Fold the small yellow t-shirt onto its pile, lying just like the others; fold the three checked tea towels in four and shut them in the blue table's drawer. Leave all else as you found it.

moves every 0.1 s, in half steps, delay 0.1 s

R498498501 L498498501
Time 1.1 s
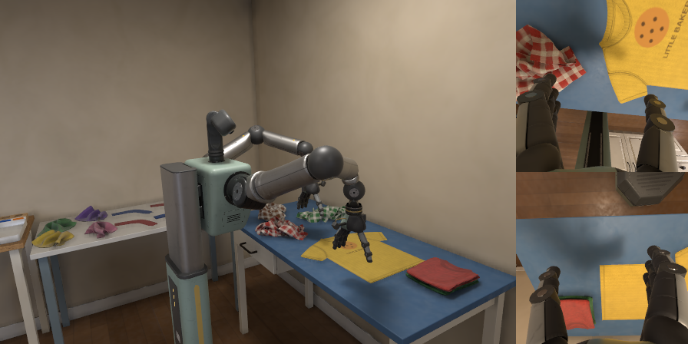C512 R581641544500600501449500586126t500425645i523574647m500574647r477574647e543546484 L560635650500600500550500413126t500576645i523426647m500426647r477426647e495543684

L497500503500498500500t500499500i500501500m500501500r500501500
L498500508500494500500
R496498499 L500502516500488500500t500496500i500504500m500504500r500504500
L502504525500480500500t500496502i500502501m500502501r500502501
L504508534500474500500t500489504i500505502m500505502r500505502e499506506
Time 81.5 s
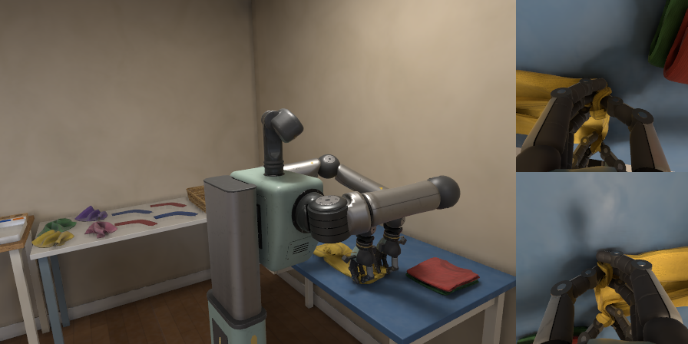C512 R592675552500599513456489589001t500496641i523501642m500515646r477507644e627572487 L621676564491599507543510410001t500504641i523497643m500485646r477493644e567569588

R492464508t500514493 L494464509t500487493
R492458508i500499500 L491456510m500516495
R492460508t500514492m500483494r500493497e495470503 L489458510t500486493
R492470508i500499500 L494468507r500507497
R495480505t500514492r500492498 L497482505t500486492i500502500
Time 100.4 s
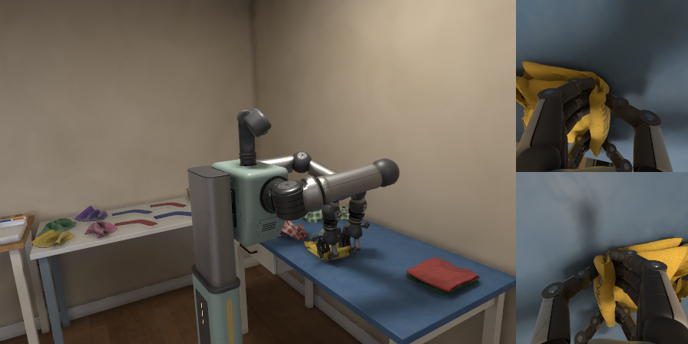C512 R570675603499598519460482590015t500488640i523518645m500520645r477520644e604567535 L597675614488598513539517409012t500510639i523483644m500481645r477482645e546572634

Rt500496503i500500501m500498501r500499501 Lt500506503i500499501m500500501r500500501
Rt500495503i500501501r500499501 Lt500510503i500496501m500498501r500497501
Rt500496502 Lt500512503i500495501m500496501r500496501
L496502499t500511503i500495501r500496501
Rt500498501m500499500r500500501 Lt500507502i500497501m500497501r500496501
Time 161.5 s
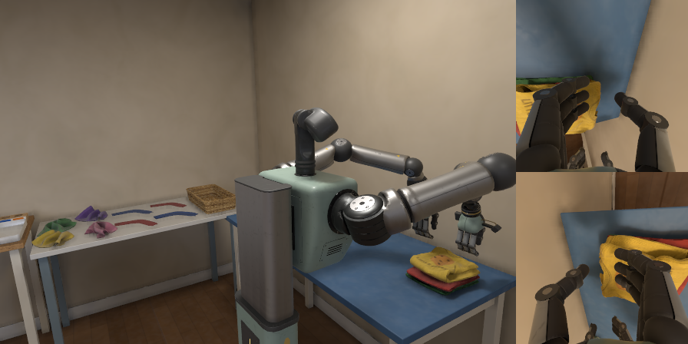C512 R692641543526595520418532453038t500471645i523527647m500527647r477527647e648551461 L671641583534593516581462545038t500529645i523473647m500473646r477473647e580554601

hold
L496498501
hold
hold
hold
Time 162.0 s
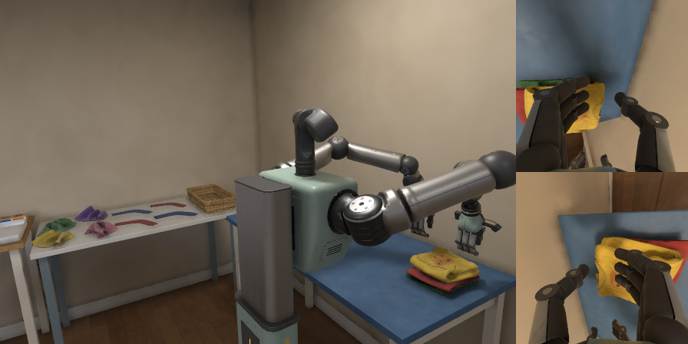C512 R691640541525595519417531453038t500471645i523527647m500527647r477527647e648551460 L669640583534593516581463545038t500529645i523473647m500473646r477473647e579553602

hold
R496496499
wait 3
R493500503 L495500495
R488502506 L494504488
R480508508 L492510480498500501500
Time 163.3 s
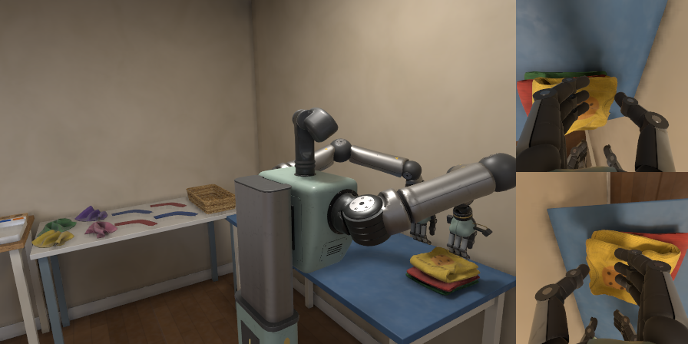C512 R683648544524595520417531453038t500471645i523527647m500527647r477527647e649554462 L667648572531594513582467547038t500529645i523473647m500473646r477473647e583558598

R481548502 L488548483
R488546497 L490546491
R492538498 L492540498
R494532499 L494534501
R494524499 L496522501
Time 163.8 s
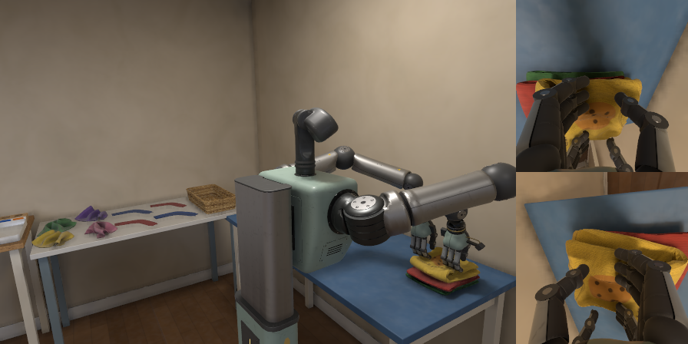C512 R680659544524595521417531453038t500471645i523527647m500527647r477527647e651561462 L665659570530595512583468547038t500529645i523473647m500473646r477473647e585565598

R496514499 L496512501
Rm500501500 L496506499
hold
R498502501m500502500 L498500501
Lm500499501
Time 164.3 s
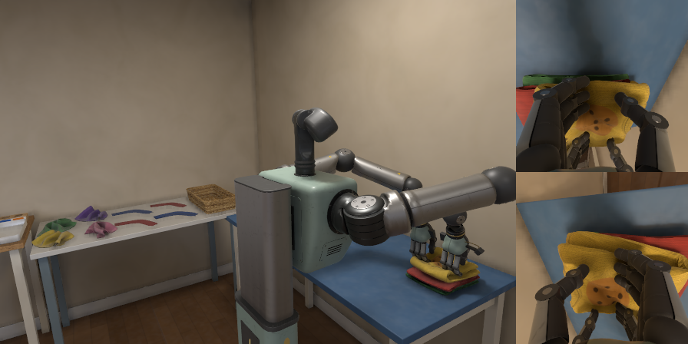C512 R680662544524595521417531453037t500471645i523527647m500526647r477526646e652562462 L665662569530595511583468547037t500529645i523473647m500474646r477474646e585566598

hold
Rm500503500 Lr500498501
R496500499 L496500499m500498501
R494500499e499494506 L494500499
R491500496m500503501r500502501e499496504 L491500496
R486500491 L485500492
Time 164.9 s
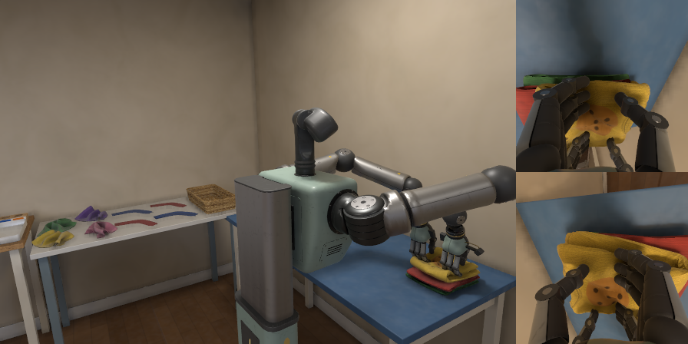C512 R679662544524595521417531453037t500471645i523527647m500526646r477526646e651561462 L665662569530595511582468547036t500529645i523473647m500475647r477474647e585566598

R482500488 L482500488m500497501e501494496
R480500487m500504501r500503501 L479500485m500496501r500497500
R479500485 L477500484
R479500485 L478500487m500495500
R478500487r500503500 L478500487
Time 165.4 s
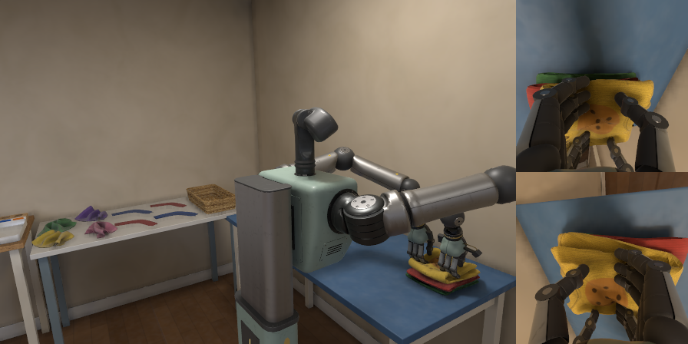C512 R675662540524595521417531453037t500471645i523527647m500526646r477526647e651561459 L660662566530595512582468547036t500529645i523473647m500475647r477474646e584564599

R480500487m500505501r500504500 L480500487r500497501
R482500488 L480498487m500495501
R484500488m500505502 L482498488m500495501
R486500491r500503501 L486500491r500497501
R489500493 L491500496m500495501
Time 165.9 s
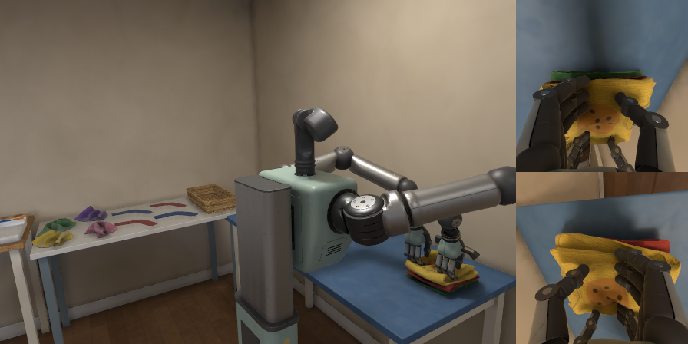C512 R672662538524595521417531453038t500471645i523527647m500527647r477527646e651561456 L656662563530595512582468547038t500529645i523473647m500473646r477473647e584564599

L492500498
hold
L496500499
Lm500495502
Rr500502501
Rm500505500 Lr500497500
hold
R494498499r500502500 L496496499
R494488499 L496488499m500494501
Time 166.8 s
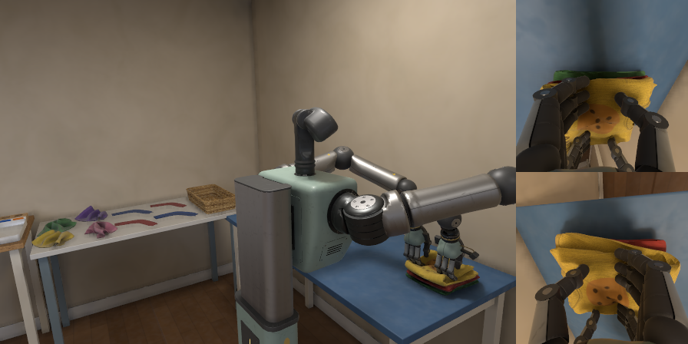C512 R672662537524595521417531453038t500471645i523527647m500527647r477527647e651560456 L656662563530595512582468547038t500529645i523473647m500473647r477473646e584563600

R496474499 L496474499
R498454500r500501500 L498454501m500496500
R496438499m500499500r500499500 L493438504m500500499r500501500
R488434497m500497500e487464493 L485428513m500504499r500502500
R482438496m500496500 L472428524
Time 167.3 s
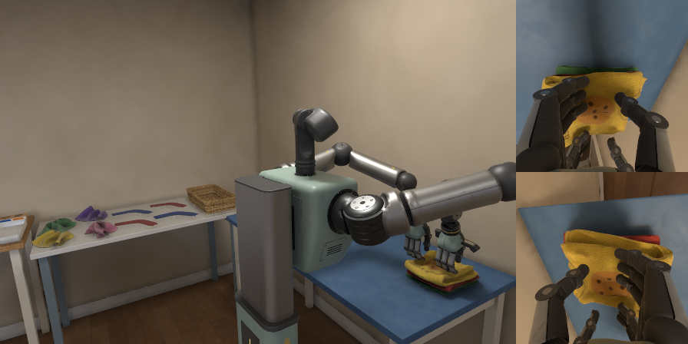C512 R671651537524595521417531453042t500471645i523527647m500531647r477528647e649554453 L655652563530595512582468547042t500529645i523473647m500469647r477471647e581556601

R475442492r500499500 L456430539
R468448488 L445440551m500502500e451458552
R466458488 L440454554500500502500
R466468488498500501500 L440466554499500504500
R468476488497500503500 L441478550499500506500
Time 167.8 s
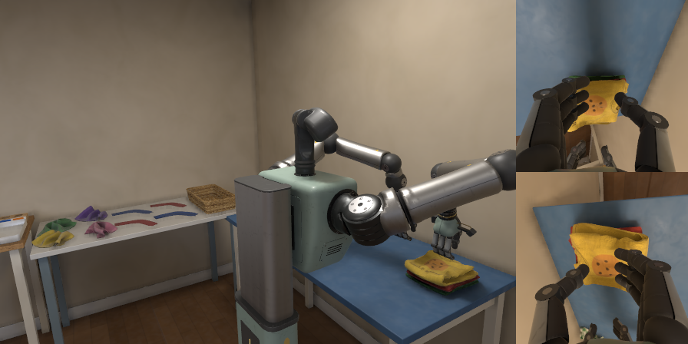C512 R664638534524595521417531453038t500471645i523527647m500527647r477527647e646548449 L643636575529595511583469547038t500529645i523473647m500473647r477473647e568546615

R468478486495500505500 L443484550498500508500e451484542
R466480486494500507500 L443488550498500508500e447472533
R466482486492500506500 L441488552498500508500e445474532
R466484486493500504500 L439488551498500508500e446488537
R464486487495500505500 L436490555498498508500e445498541
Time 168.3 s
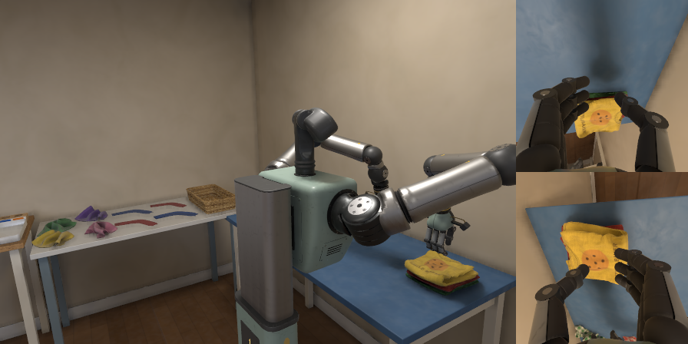C512 R656633530520597516416525452038t500471645i523527647m500527647r477527647e644544448 L627632588524597510584475547038t500529645i523473647m500473647r477473647e553541626

R462486487494502507500 L435492557498498508500e444502538
R463488483494502507500 L435492557498500508500e440502537
R463490483495500505500 L431494558498500510500e436506536
R462492485495500505500e493486504 L431494556498500508500e436502528
R464494485495500505500e488476507 L437496551498500508500e441490517
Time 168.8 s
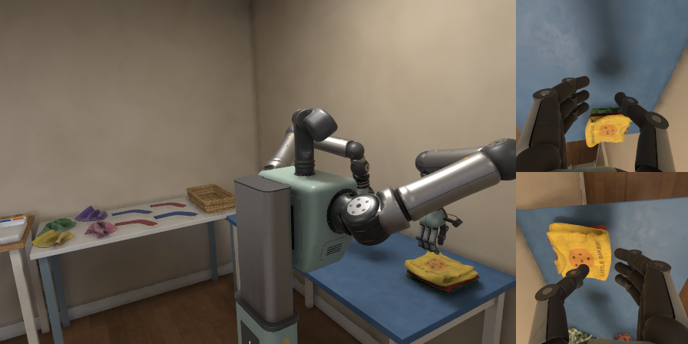C512 R645630525514598510415518451038t500471645i523527647m500527647r477527647e642541447 L608631605516598508586483548038t500529645i523473647m500473647r477473647e535541636

R470496487495500505500e486474507 L449496541499500506500e452488511
R480498489 L465498529
R489500493498500501500 L480500516500498502500
R495500497 L491500504
L498500500501500502500
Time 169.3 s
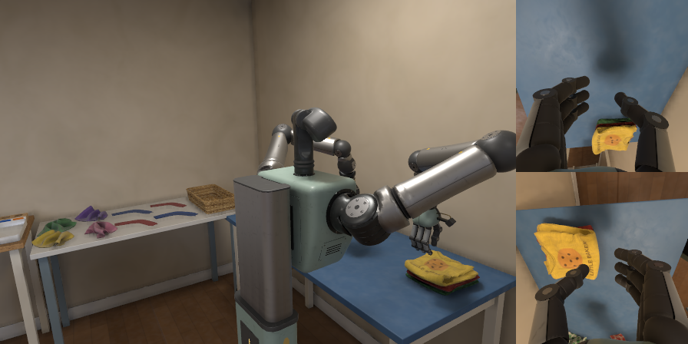C512 R640630523512599507414514451038t500471645i523527647m500527647r477527647e640537448 L599630612513599507586485549038t500529645i523473647m500473647r477473647e526541639

L499498498
R499498498
hold
hold
R499500498 L500498498
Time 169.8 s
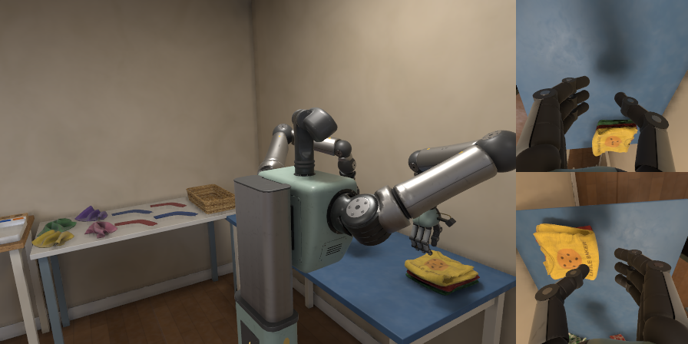C512 R640630523512599507414514451038t500471645i523527647m500527647r477527647e640537448 L599630612512599507586486549038t500529645i523473647m500473647r477473647e526540638

hold
hold
R499498498
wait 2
B500503500
B499510500
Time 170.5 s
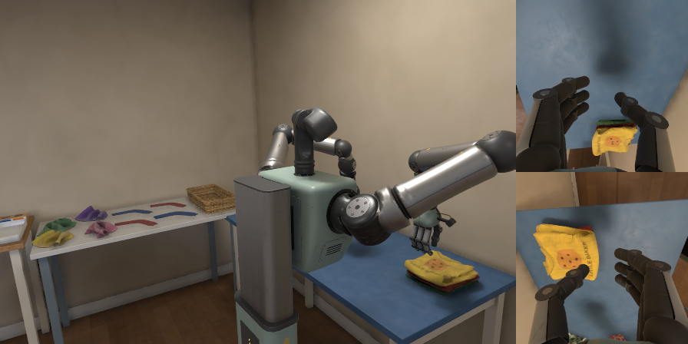C512 R641630523512599507414514451038t500471645i523527647m500527647r477527647e640537448 L600630612512599507586486549038t500529645i523473647m500473647r477473647e526540638

B498519500
L495500505 B498527500
B498535500
B497543500
B496550500
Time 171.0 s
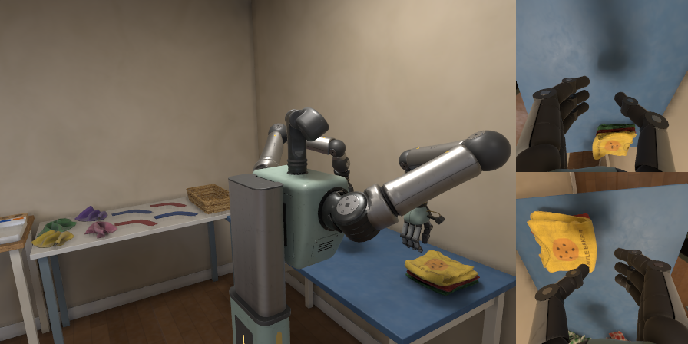C512 R633630534512599507414514451038t500471645i523527647m500527647r477527647e631537461 L592630623512599507586486549038t500529645i523473647m500473647r477473647e517540651

B495555500
B495559500
B495563500
B495567500
B495570501
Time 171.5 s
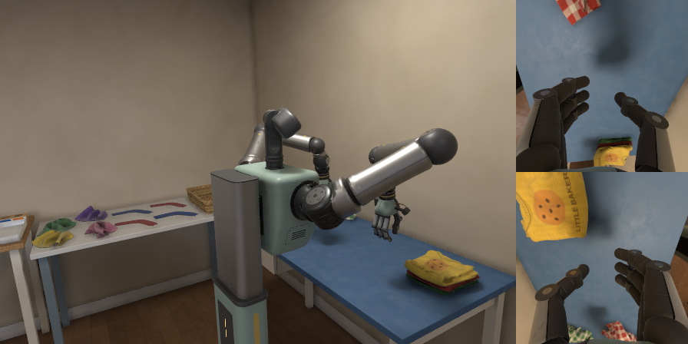C512 R614630560512599507414514451038t500471645i523527647m500527647r477527647e612537487 L574630649512599507586486549038t500529645i523473647m500473647r477473647e498540678

B494571501
R498498501 B494571500
B495570500
B495567500
B495565500
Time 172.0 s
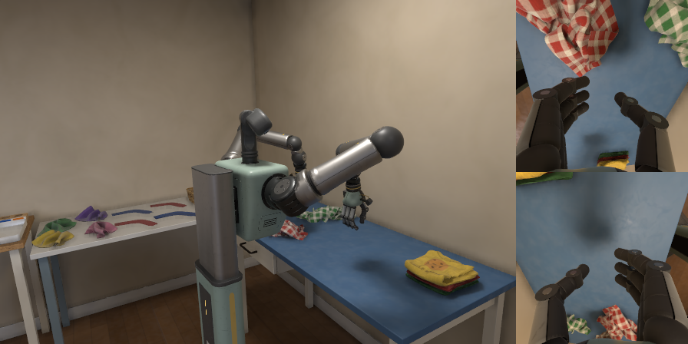C512 R592630592512599507414514450038t500471645i523527647m500527647r477527647e590537519 L551630681512599507586486549038t500529645i523473647m500473647r477473647e476540709

B495561500
B496556500
B496550500
B496544500
B497536500
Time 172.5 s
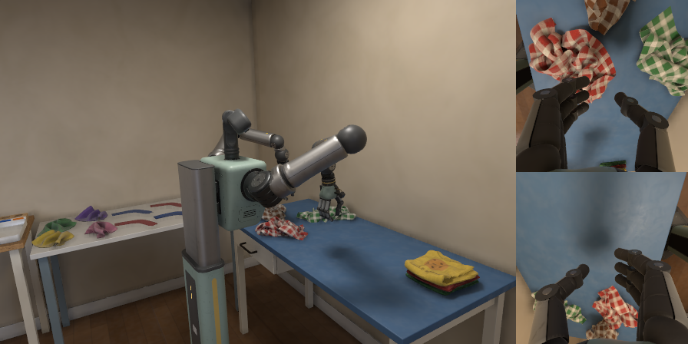C512 R574630617512599507414514450038t500471645i523527647m500527647r477527647e573537543 L533630706512599507586486549038t500529645i523473647m500473647r477473647e459540733

B498528500
B499520500
B499512500
hold
hold
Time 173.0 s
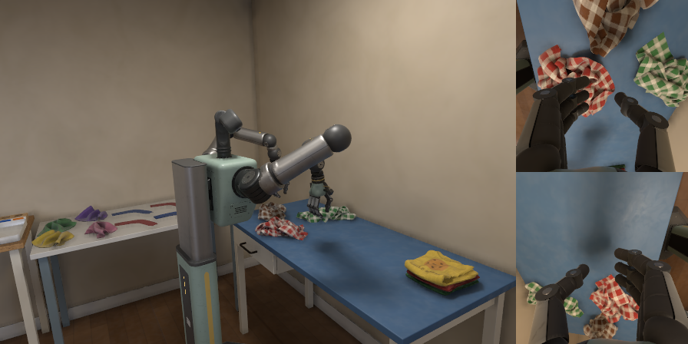C512 R568630627512599507414514450038t500471645i523527647m500527647r477527647e567537550 L527630716512599507586486549038t500529645i523473647m500473647r477473647e454540741

hold
hold
hold
hold
hold
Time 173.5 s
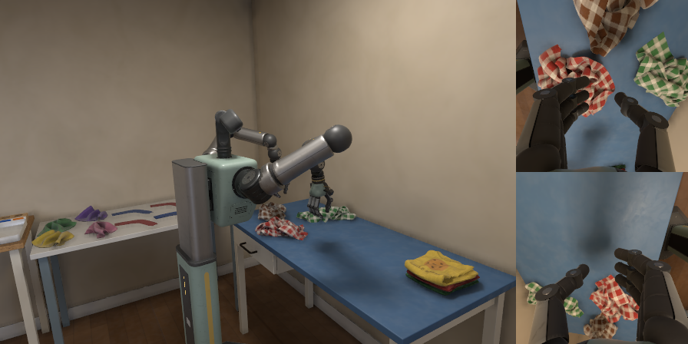C512 R568630626512599507414514451038t500471645i523527647m500527647r477527647e568537550 L527630715512599507586486549038t500529645i523473647m500473647r477473647e454540741

hold
hold
R499498498500502500500 L499498498498496500500
R498498500500504500500 L500498500496492501500
R498500501500508500500 L501500502491488502500
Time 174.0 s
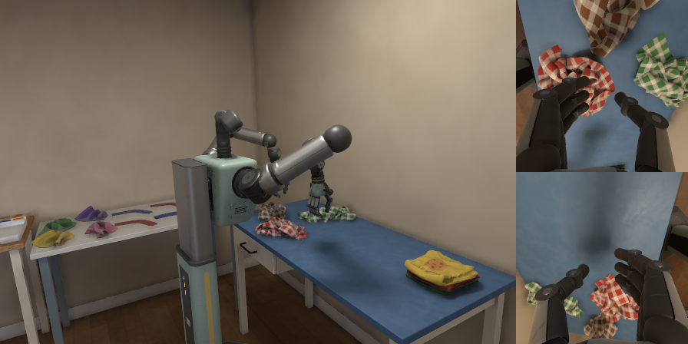C512 R568630626512599507414514451038t500471645i523527647m500527647r477527647e568537551 L527630715512599506585486551038t500529645i523473647m500473647r477473647e454541741

R498500501500512502500 L501500502489482502500
R498502501501514502500 L504502501487476501500
R498502501501516502500 L504504499485472503500
R497502503500516502500 L504506499483470502500
R497504505500516502500r500499500 L504506499483470502500
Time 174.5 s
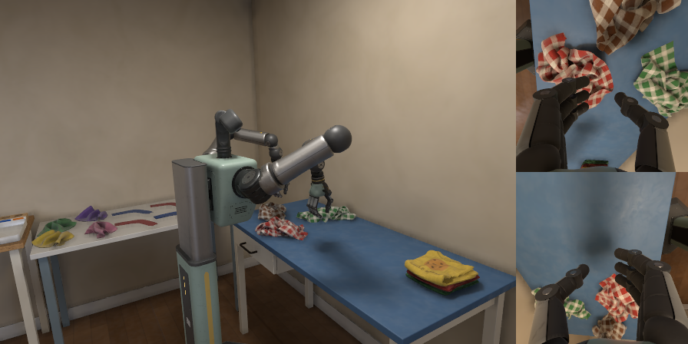C512 R568631627511599506408512462038t500471645i523527647m500527647r477527647e568538553 L528631716509600497573495568038t500529645i523473647m500473647r477473647e453544743

R494506507501516502500 L506508499483472502500
R494506507501518502500 L507510497483472502500
R494508507501518502500 L505510495483470502500
R494508509500516502500 L505512495483470502500
R491510510500516502500 L507514496483472502500
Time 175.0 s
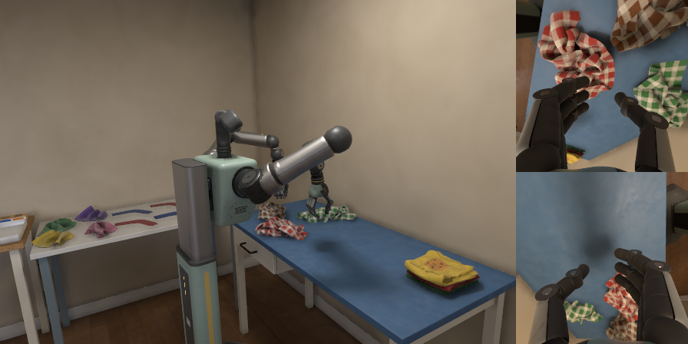C512 R567633629509599505403510477038t500471645i523527647m500527647r477527647e569539556 L530634715510598483552509585038t500529645i523473647m500473647r477473647e452550746

R491512510501516502500 L507516496483472502500t500501500i500499500m500499500e498518508
R491512510501516502500 L508516494483472502500
R491512510501518502500 L506516491483470502500
R491512512500518502500 L506518491483470502500
R491512514500516502500m500499500 L508520492483472502500
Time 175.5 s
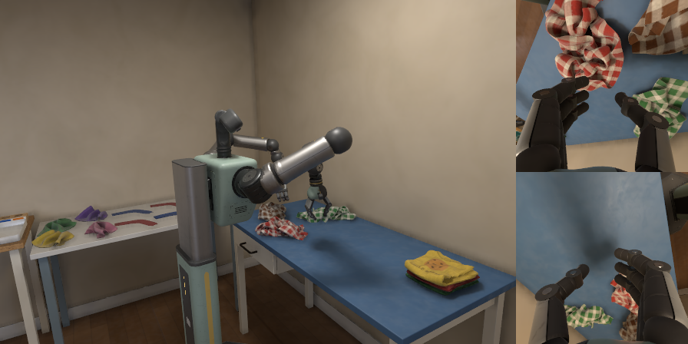C512 R565636632508600504401508493038t500471645i523527647m500527647r477527647e571541561 L533639713514595471527525593039t500529645i523472647m500472647r477473647e450557749

R491514514501516502500t500501500i500499500e503504521 L508520492483472502500
R489516512501516502500 L509520490483472502500
R489514512501516502500 L507520487483472502500
R491514514501516502500 L507522487483470502500r500499500
R490516516501518504500 L507522487483470502500
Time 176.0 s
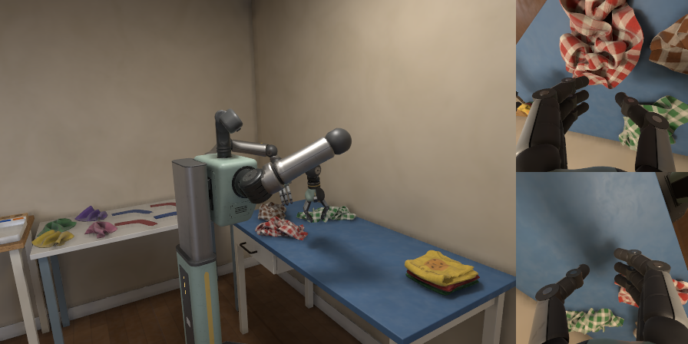C512 R562640636506600503401506508037t500472645i523526647m500526647r477527647e572542567 L536645711520590461501540592040t500529645i523472647m500472647r477473647e447565752

R488518518499518504500 L509522486483472502500
R482520523500520502500 L512526482481474504500
R479524528500524502500 L516532477480474506500
R474528531499524504500 L519536472480476508500
R474532533499524504500 L519540470478476507500
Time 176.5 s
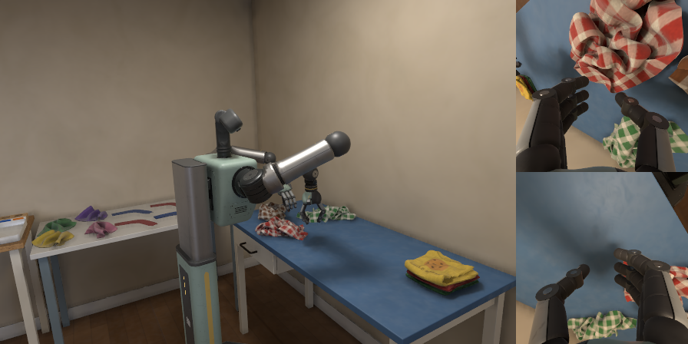C512 R557647644503600501405503530037t500472645i523526647m500526647r477527647e573547577 L540653705528582451474556579040t500529645i523472647m500472647r477472647e447573753

R477532529499522504500 L517546471478476505500e510538500
R482528523499520504500 L515550473482478506500e515536499
R487522513500512502500 L509550478489486504500e517530498
R492516506 L506546483
R496510501 L502536490
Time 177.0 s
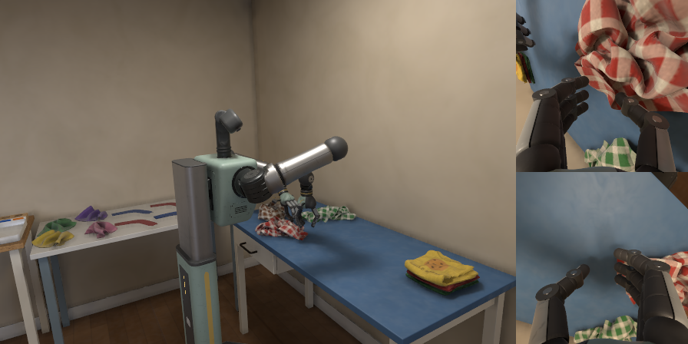C512 R553654650501600500410501543037t500472645i523526647m500526647r477527647e574552586 L544666700532577445460564566040t500529645i523472647m500472647r477472647e450582753

R498504500502500500500 L501522494
L499510496
hold
hold
hold
L500498498
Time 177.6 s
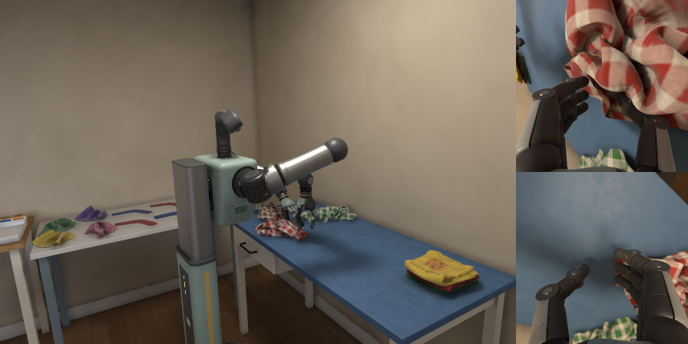C512 R553655650500600500410500543037t500472645i523526647m500526647r477527647e574553586 L544670699533577445461564566040t500529645i523472647m500472647r477472647e451584752

R501500496
hold
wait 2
L502498492
L505500487
L509502478
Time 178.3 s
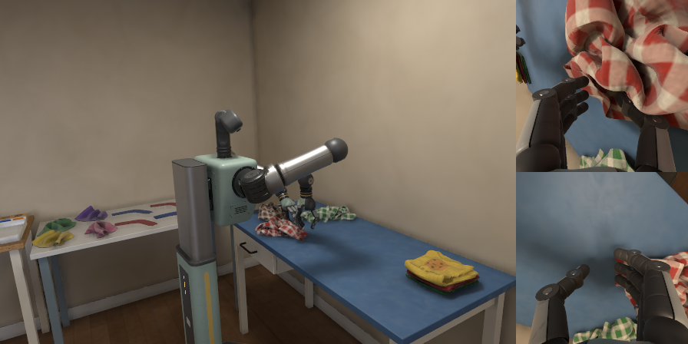C512 R553655650500600500410500543037t500472645i523526647m500526647r477527647e574553586 L545670698533577445461564566040t500529645i523472647m500472647r477472647e452584752

L513502472
L512500476
L508498483
L502498490
hold
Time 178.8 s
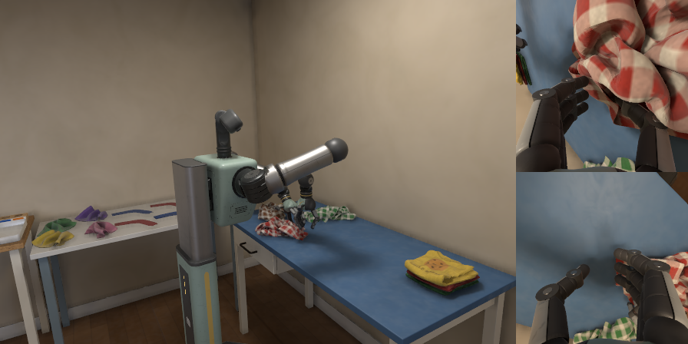C512 R553655650500600500410500543037t500472645i523526647m500526647r477527647e574553586 L548671693533577445461564566040t500529645i523472647m500472647r477472647e456585751

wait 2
Lt500499500i500501500m500501500
Lt500494498i500503499m500503499r500503499
Lt500489498i500506499m500506499r500506499
Lt500487496i500507498m500507498r500507498
Lt500483495i500510498m500510498r500510498
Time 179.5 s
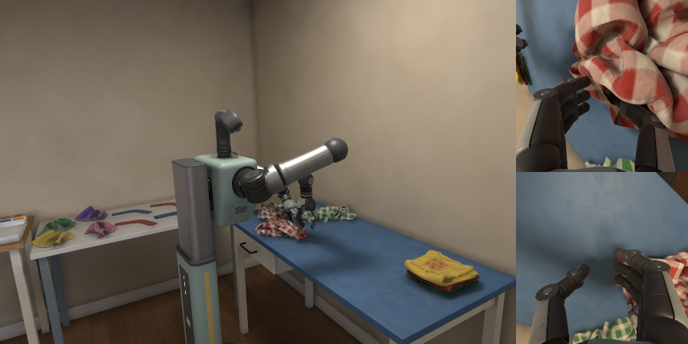C512 R553655650500600500410500543037t500472645i523526647m500526647r477527647e574553586 L548671693533577445461564566027t500521643i523477646m500477646r477476646e456585751

Lt500486495i500509498m500509498r500509498
Lt500487496i500508499m500509499r500508499
Lt500493498i500506499r500506499
Lt500496500i500505500m500505500r500505500
Lt500500501i500503500
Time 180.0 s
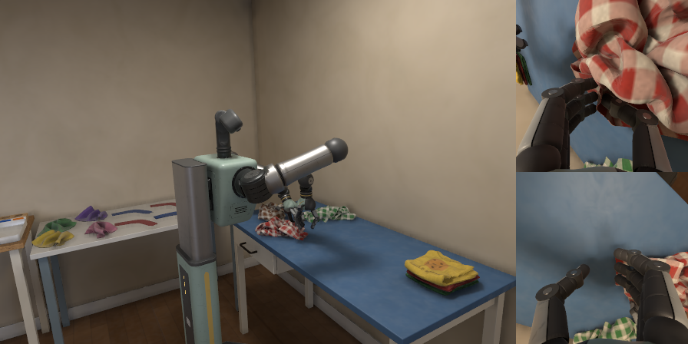C512 R553655650500600500410500543037t500472645i523526647m500526647r477527647e574553586 L548671693533577445461564566000t500506639i523488644m500488644r477488644e456585751

Lt500499501i500503500m500503500
Lt500500501i500502500m500502500
Lt500494499i500504500m500505499r500504500
Li500504499
Lt500489495i500507498m500508497r500507498
Lt500489495i500507498m500510497r500507498
Lt500488494i500507498m500511496r500506498
